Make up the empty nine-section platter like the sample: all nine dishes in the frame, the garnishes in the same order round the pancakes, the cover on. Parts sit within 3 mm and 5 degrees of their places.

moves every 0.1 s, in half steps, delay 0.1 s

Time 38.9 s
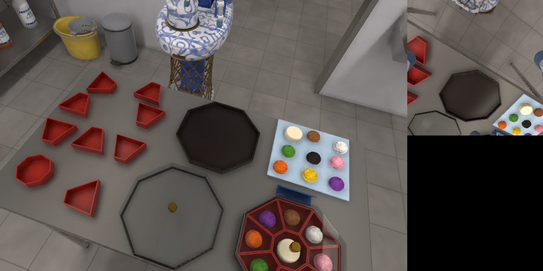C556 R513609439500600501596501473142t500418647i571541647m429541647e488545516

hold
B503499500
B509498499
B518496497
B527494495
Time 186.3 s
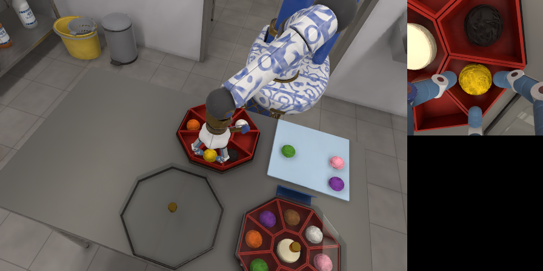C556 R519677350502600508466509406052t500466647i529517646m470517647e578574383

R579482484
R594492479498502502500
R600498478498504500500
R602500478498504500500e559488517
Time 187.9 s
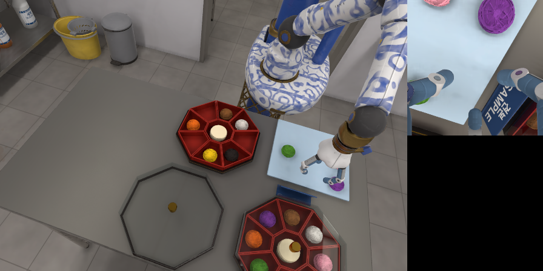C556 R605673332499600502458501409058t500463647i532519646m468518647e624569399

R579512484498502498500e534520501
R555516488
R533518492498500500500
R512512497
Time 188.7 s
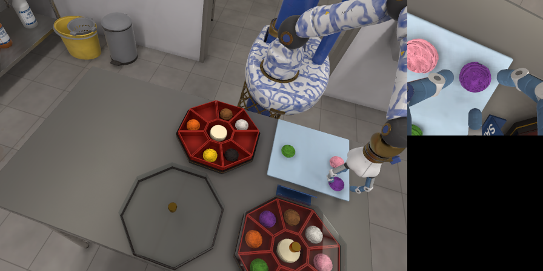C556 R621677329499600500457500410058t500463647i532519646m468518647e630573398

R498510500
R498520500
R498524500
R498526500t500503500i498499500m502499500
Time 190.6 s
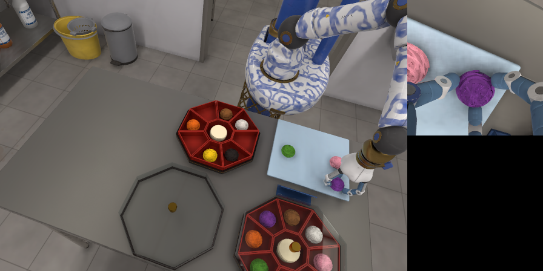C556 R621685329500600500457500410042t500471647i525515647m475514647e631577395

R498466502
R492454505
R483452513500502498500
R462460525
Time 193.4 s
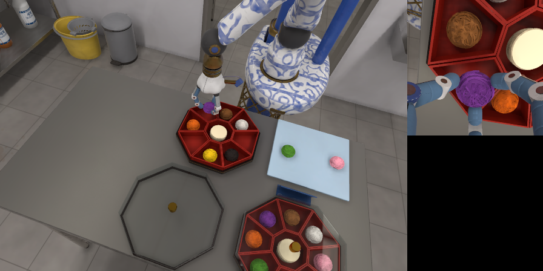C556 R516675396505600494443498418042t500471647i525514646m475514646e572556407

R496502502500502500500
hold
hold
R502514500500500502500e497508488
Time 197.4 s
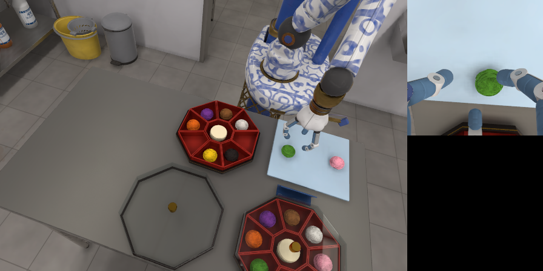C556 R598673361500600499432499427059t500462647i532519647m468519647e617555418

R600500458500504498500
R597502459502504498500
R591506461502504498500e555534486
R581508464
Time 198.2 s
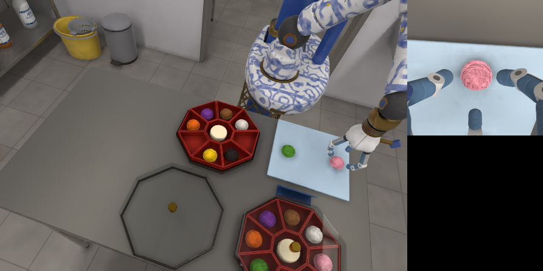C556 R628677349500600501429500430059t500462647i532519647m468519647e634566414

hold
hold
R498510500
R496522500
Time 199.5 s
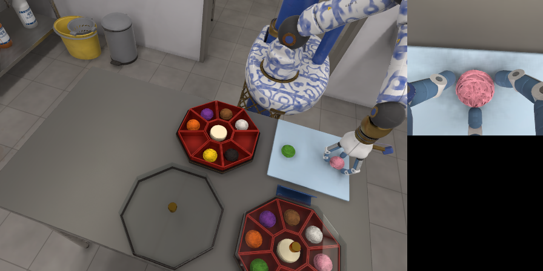C556 R627685348500600500429500430052t500466647i529517647m471517647e635569410

Rt500505500
Rt500505500i495497500m505497500
Rt500501499i498499499m502499499
Rt500504499i494496498m506496498
R500496500t500506498i492496497m508495497
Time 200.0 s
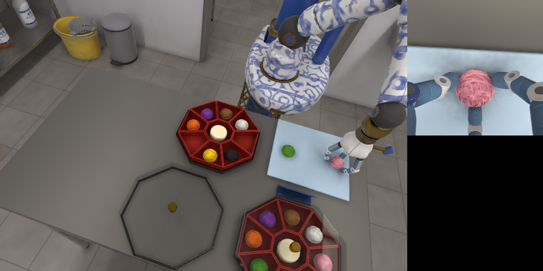C556 R627685348500600500429500430044t500470647i526515647m474515647e635569410

R500482500
R498466502m507496497
R492454503
R482452505
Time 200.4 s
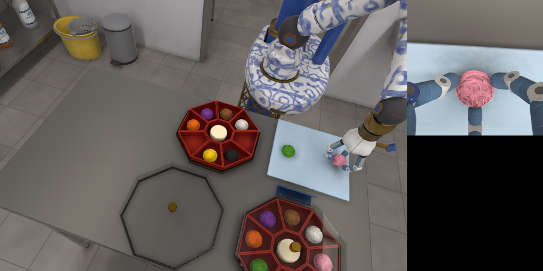C556 R626678349500600500429500430042t500470647i525515647m475514646e633566413

R457460509e479478516
R433472513500502502500
R414484517
R402494521502502504500
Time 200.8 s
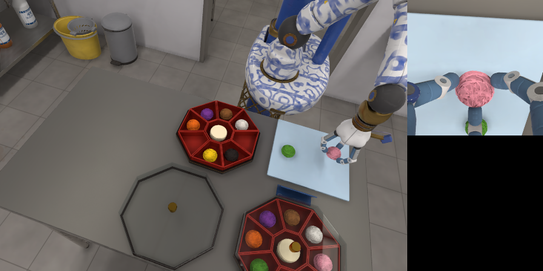C556 R616672351499600500428499431042t500470647i525515647m475514646e629562416

R398498520502504504500
R398500520502504504500
R396500522502504504500
R398500522502504504500e471494486
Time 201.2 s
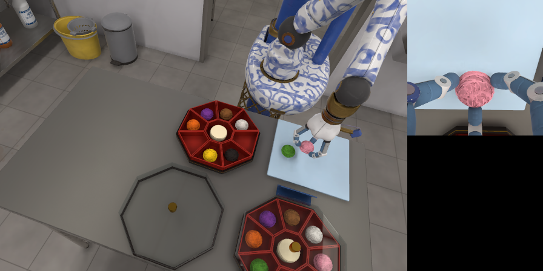C556 R591672356497600501426498432042t500471647i525515647m475514646e617557413

R400498522502504504500e473498482
R398500522502502504500
R396500520502502504500
R400502520502504504500
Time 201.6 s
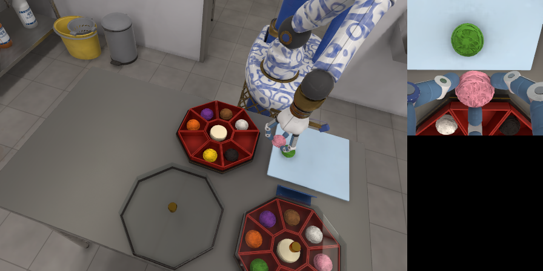C556 R571672360496600501425498434042t500471647i525515647m475514646e612557410

R408504521i494495497m506497498
R418506518502502504500
R441510511
R465514507
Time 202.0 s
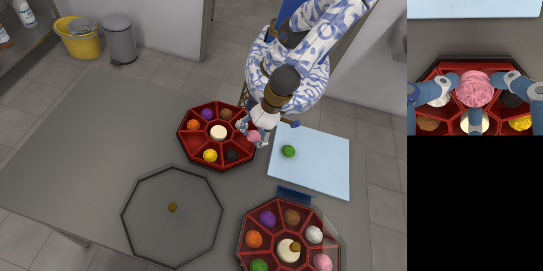C556 R551673364494600503424497435042t500470647i525514646m475515646e602558403

R484510505
Ri493497498m505496498
hold
hold
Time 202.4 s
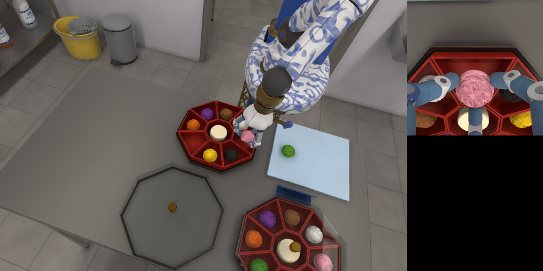C556 R549675365494600503424497435042t500471647i525514646m475514646e601558402

R500516502500500502500
R500530502500500504500e506516478
R500532502e506518476
R500528502e499514482
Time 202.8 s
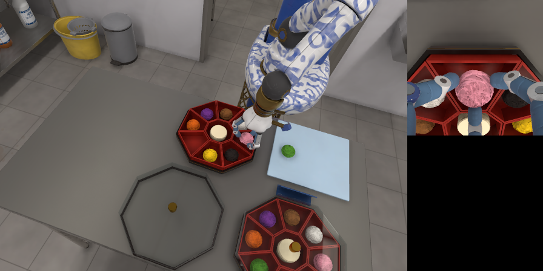C556 R549680365492600503424495435042t500471647i525514646m475514646e602561399

R500520502e495508488
R500512500t500504499i495498499m504497499
R500506500t500501500i498499500m501499500
Rt500499500i501500500m499500500
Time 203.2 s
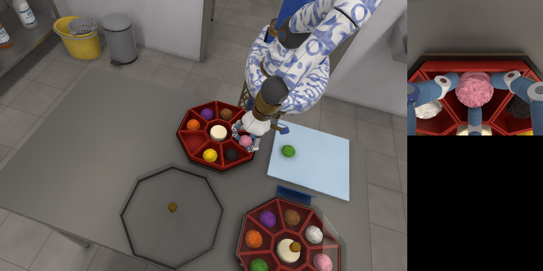C556 R549683365492600503424495435042t500470647i525514646m475514646e601562397

Rt500499500i501500500m499501500
Rt500498500i502501500m499501500
hold
hold
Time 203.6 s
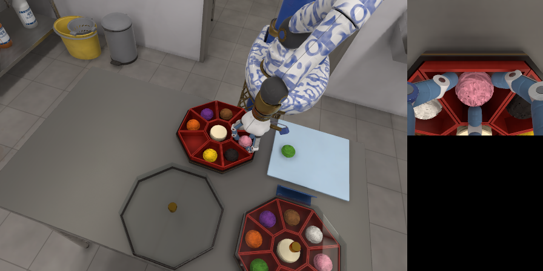C556 R549683366492600502424495435046t500468647i527515647m473515647e601562397

R500496500m499501500
R500494500i500501500
hold
hold
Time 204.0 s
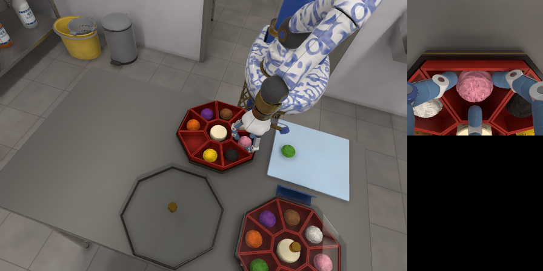C556 R549682366492600503424495435048t500468647i528516647m472516647e601562397

hold
R500482500i501500500
R502466500t500498500i502501500m498501500
R512464499t500495500i505503500m495503500
R524472496500502498500
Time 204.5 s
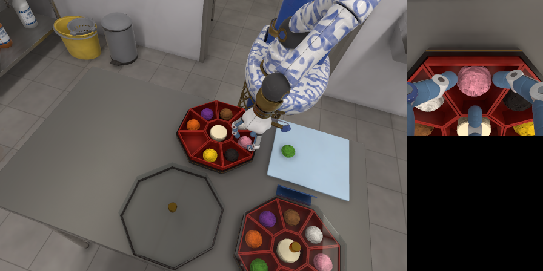C556 R550678366492600502424495435050t500467647i529516647m471516647e602559401

R549480490500504496500
R573488486498506496500
R594494483498508494500
R602500480499508492500
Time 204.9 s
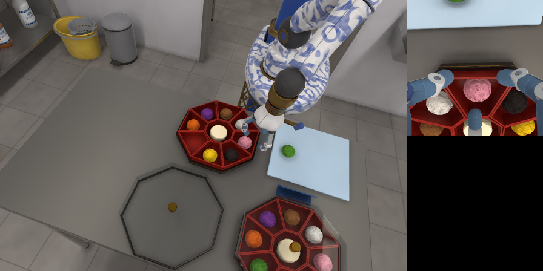C556 R560674363494600502422496437059t500463647i532519647m467519647e606558406

R598504479497508492500e539502519
R588506483496508494500
R563512489
R539516493498502496500
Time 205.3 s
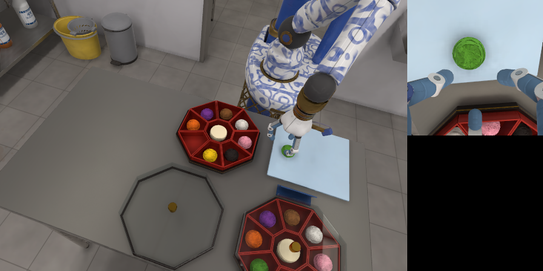C556 R582675359498600500418499443059t500463647i533519647m467519647e616558410

R518510497
hold
R500500500
hold
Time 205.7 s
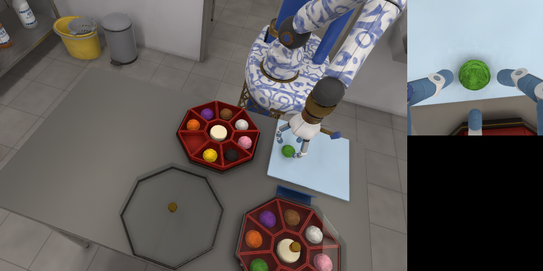C556 R586677359500600500418500443059t500463647i533519647m467519647e617559410

hold
R500510500
R500520500
R500526500
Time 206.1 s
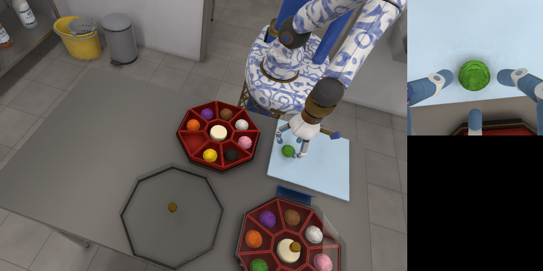C556 R586678359500600500418500443059t500463647i533519647m467519647e617559409

R502528500t500503500i497499500m503498500
R502524500t500504499i496498499m504497499
R500518500t500502500i498499500m502499500
R500510500i499499500m501500500
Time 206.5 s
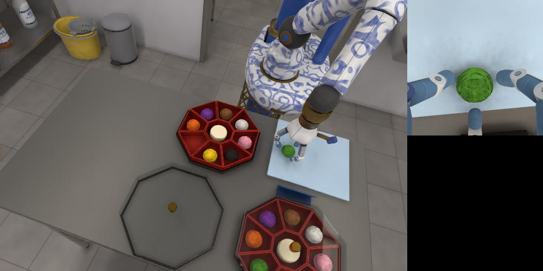C556 R586684358500600500418500443053t500466646i530518646m470517646e617562404

hold
hold
Rt500503500i498499500m502499500
Rt500506500i496498500m504497500
Ri496498500
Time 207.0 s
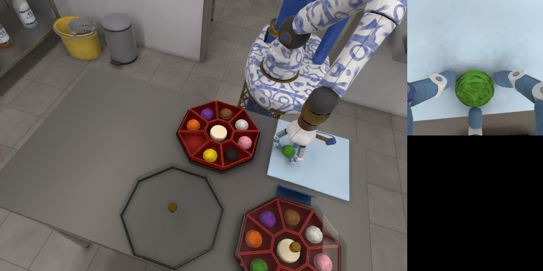C556 R586685358500600500418500443051t500467647i529517646m471517647e617562404

Rt500506500i496498500m504497500
Rt500506500i496497500m504498500
Rt500502499i498499499m502499499
Rt500505498i494496498m507496498
Rt500505497i493495497m508495497
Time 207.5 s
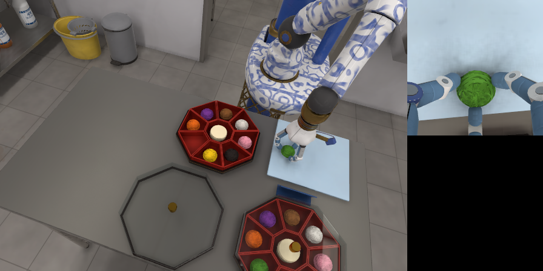C556 R586685358500600500418500443044t500472647i526516647m474515647e617562404

R500496500
R500482500
R498464500i493497498m506496498
R490454501502502500500
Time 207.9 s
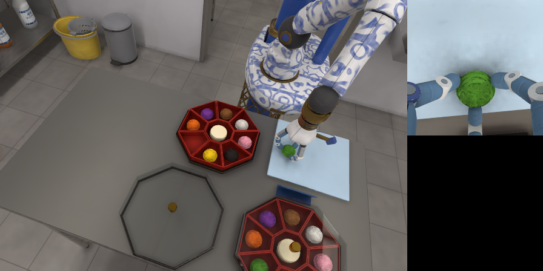C556 R586682358500600500418500443042t500472646i526515646m475515646e616560407

R478454502
R452464502502502498500
R423474504500504498500e469496488
R403488507502506498500e466504473
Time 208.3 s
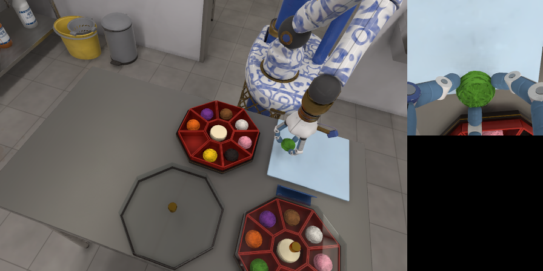C556 R579673359501600501417501445042t500472646i525515646m474514646e611557409

R395496506502506498500e459510463
R393498506502506498500e453514458
R393498508502506498500e451516456
R393500508502506498500
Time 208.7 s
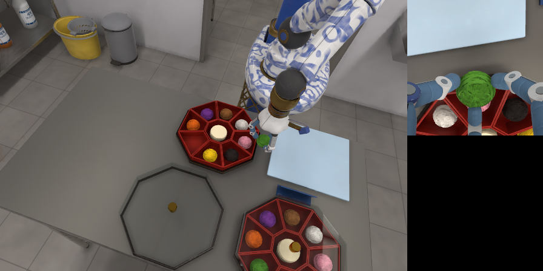C556 R559672360503600502415503448042t500472646i525515646m474514646e604559402

R393500508502506498500
R393500508502506498500
R393500508502506500500
R395502506500506500500e437534463
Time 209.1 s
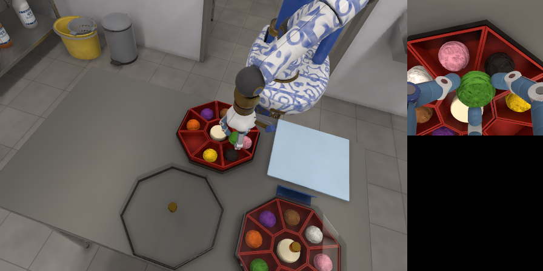C556 R533672362506600504412507453042t500472646i525515646m474514646e587566391

R397502506500506498500e434538467
R403504507500506498500
R415508507500504500500
R439512505500504500500t500505499i494495498m507497498
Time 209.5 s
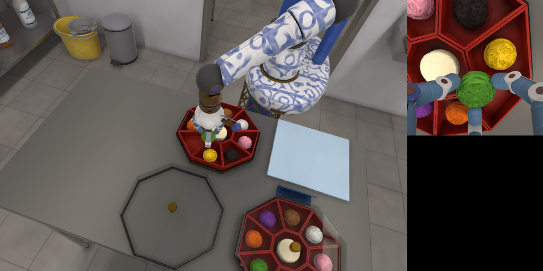C556 R513673363508600504410509456042t500472646i525515646m474514646e576572386

R462512503
R482508501
hold
hold
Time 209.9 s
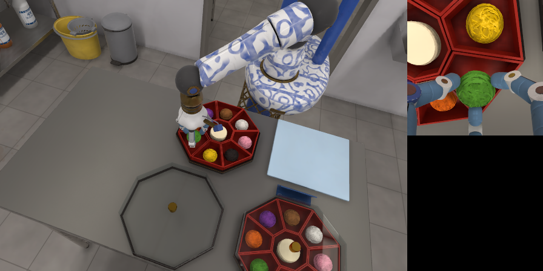C556 R503675363508600504410509458042t500472646i526514646m475515646e568577384

hold
hold
R502516500502500502500
R502530498
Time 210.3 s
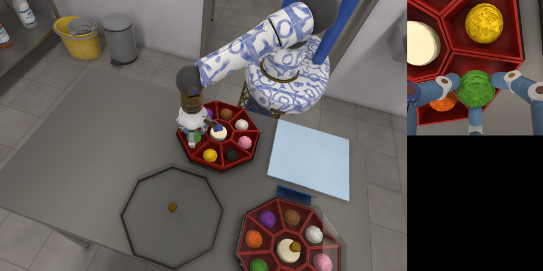C556 R504676363507600504410509458042t500472647i526514646m475515646e568577383

R502530496502500502500
R500524498502500500500i493497498m506496498
R500518500
R500514500t500504499i495498498m505497498
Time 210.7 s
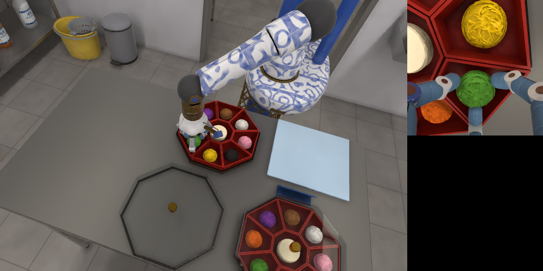C556 R504682363507600506410509458042t500472647i526515646m475515646e567580381

Rt500501500i498499500m502499500
Rt500499500i501500500m500501500
Rt500499500i502500500m499501500
Rt500498500i502500500m498501500
Ri502500500
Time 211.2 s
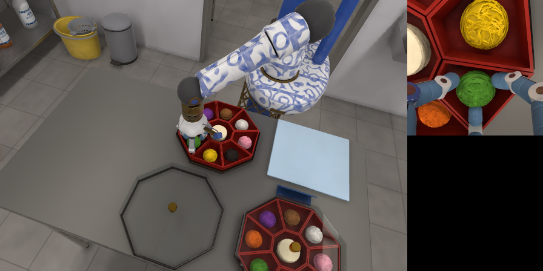C556 R504683363507600506410509458044t500470647i526516646m474516647e567580381

Ri502500500
R500498500i503500500
R500496500
R500496500i503500500
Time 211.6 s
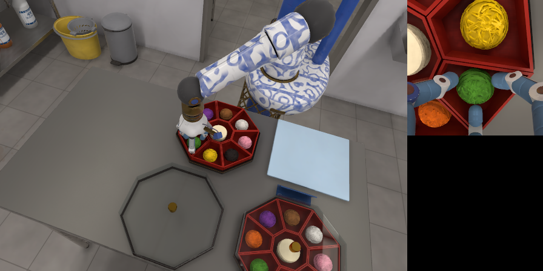C556 R504683363507600506410509458046t500469647i527516646m473516647e567580381

hold
Rt500499500i499500500
hold
R500496500
R500484500
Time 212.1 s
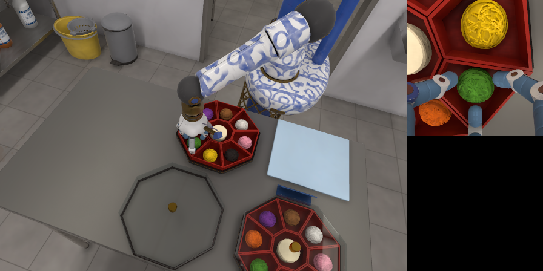C556 R504682363507600506410509458048t500468647i528516646m473516647e567580381

R500468500t500504500i498499501m503498500
R500454496498504502500t500503499i498500500m502498499e513486507
R497450488498506502500t500506498i494497498m507496498
R494458473496508502500t500501500i499500500m501500500
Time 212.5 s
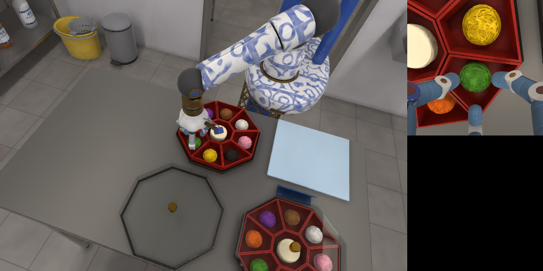C556 R504673362506600504409507460041t500472646i525515646m475514646e570577383

R489466457494512502500t500503499i496498499m504498499
R487476441494516504500t500499501i500500501m499500501
R484486427492518503500t500501500i498499500m502498500
R483494414490522505500t500499501i501500501m499501501
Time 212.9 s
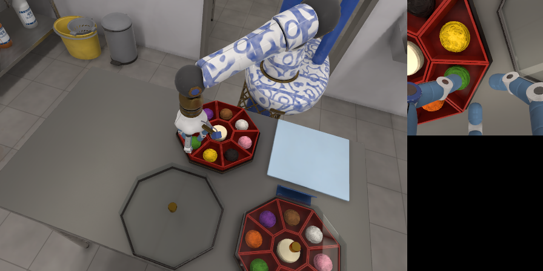C556 R501668349504600499405504470038t500473646i523514646m477513646e568580381

R479498408487524507500
R479500404487526507500
R477502402487526507500m499500500e484550475
R479502402487526509500e482554473
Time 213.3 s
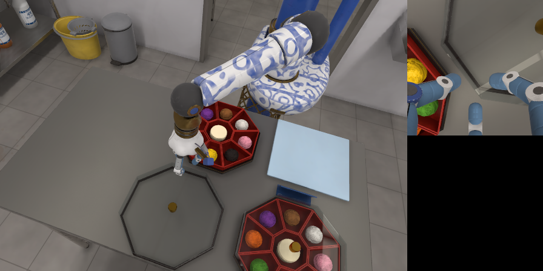C556 R497667331499600492401498487039t500473647i524514647m477514647e566586378

R479502404489524509500e476558478
R479502412489520507500e465562485
R482506422491516507500
R488508443494512506500
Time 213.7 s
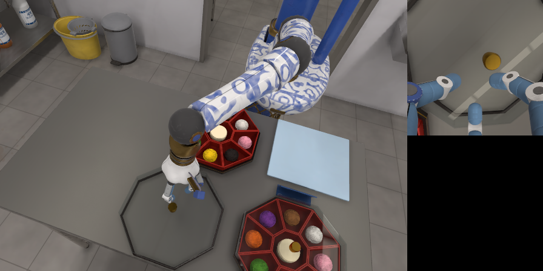C556 R492668311492599487400492504039t500473647i524514647m476514646e559600373

R491508463494508504500
R493506481
hold
hold
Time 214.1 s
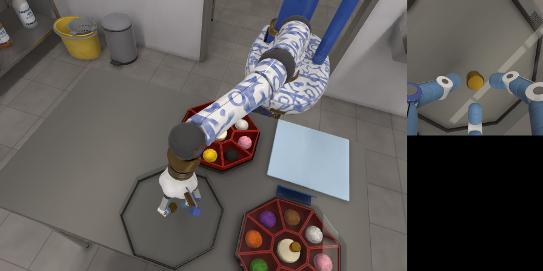C556 R490669304489598485401490509039t500473647i524514647m476514646e553608373

R500498500
R500500500
R496510500
R494520500
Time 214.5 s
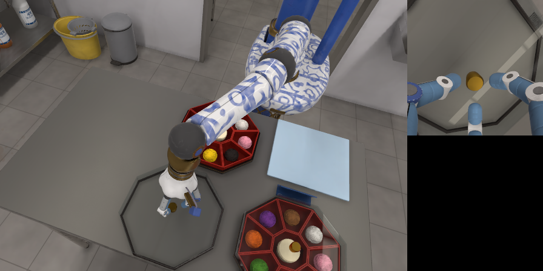C556 R490670304489598484401490509039t500473647i524514647m476514646e553609373

R494526500
R496528500t500502500i498499500m502499500
R498526500t500505498i494497498m506497498
R500520500t500502500i498499500m501499500
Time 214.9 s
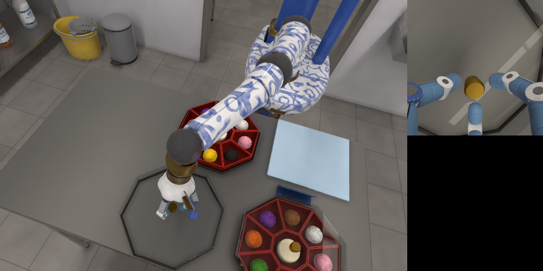C556 R489675304489598485401490509037t500474647i523513647m477513646e552611372

hold
R500502500
hold
Rt500504500i496498500m504498500
hold
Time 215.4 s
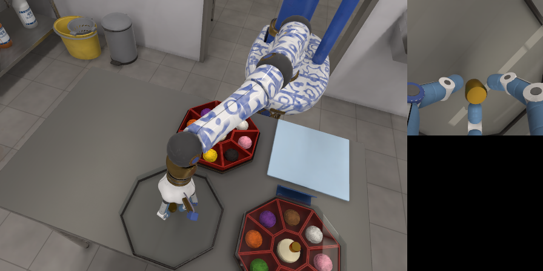C556 R489677304489598484401490509034t500476646i522512647m478512646e552612372

Rt500505500i495497500
Rt500504500i495497500m504498500
Rt500504500i495497500m504498500
Rt500499500i500500499m504498500
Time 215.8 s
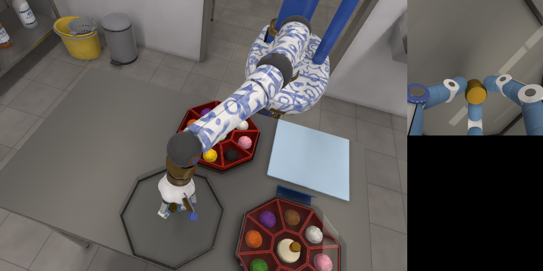C556 R489677304489598484401490509023t500481647i517510647m483510646e552612372

Rt500499500i500500499m502499500
Rt500510496i486492493m511493494
Rt500518491i476486486m520488487
Rt500519490i474485484m522488485
R500488500i476486485
R500472500
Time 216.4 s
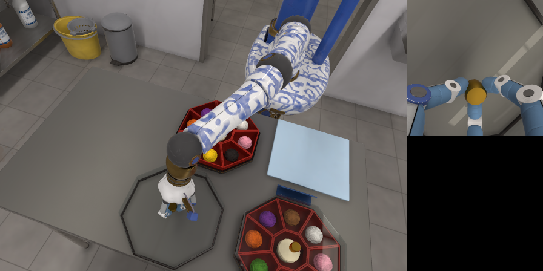C556 R489677304489598485401490509019t500483646i515509646m485508646e552612372

R502454502t500520489i474485482m524487483
R503444508t500523488i471483480m527485481
R510444521t500525486i469482477m530484478
R521454540
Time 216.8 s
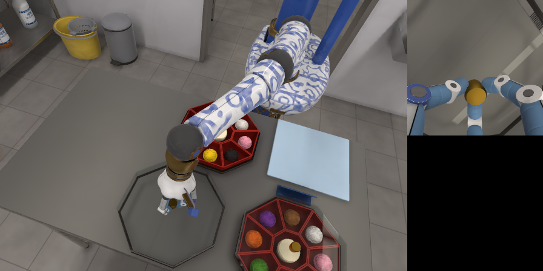C556 R489668305489598484401490509018t500483646i515509646m485508646e555605373

R532468559
R539482571e582424508
R540490579502502500500
R542494579
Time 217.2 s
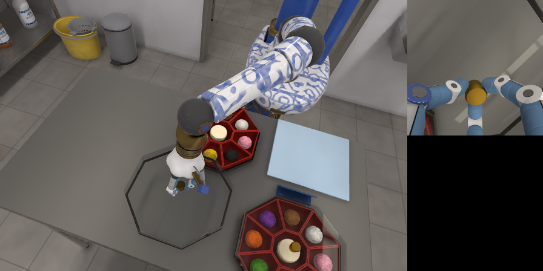C556 R497663318489598484401490509018t500484646i515509646m485508646e571588375

R542496581
R542498581502502500500
R542498579
R542498579e541454535
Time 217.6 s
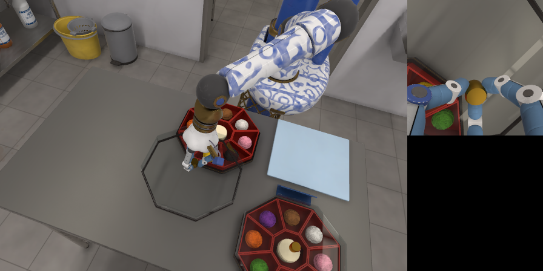C556 R506662335488598484401490510018t500484646i515509646m485508646e583574383

R540498579
R540498579502502500500
R540496579
R540496579
